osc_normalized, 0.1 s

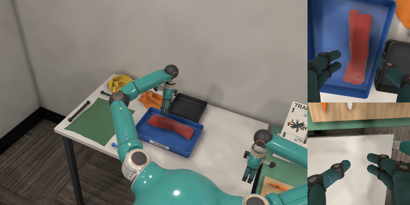R 361 -190 101, -1 0 -100, -100 1 1, 29, tips 0 -24 145, 12 23 147, -12 23 147. L 577 294 129, -3 0 -100, 100 9 -3, 63, tips 0 41 146, 12 -40 147, -12 -40 147. Base. Camera -567 -99 1163, 71 29 -64, 42 -91 5

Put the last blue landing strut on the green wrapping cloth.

[0.000, 0.000, 0.000, 0.000, 0.000, 0.000, 0.53, 0.000, 0.000, 0.000, 0.000, 0.000, 0.000, 0.000, 0.000, 0.000, 0.000, 0.000, 0.000, 0.000, 0.000, 0.000, -0.01, 0.000, 0.000, 0.000, 0.000, 0.000, 0.000, 0.000, 0.000, 0.000, 0.001, 0.042, 0.000]
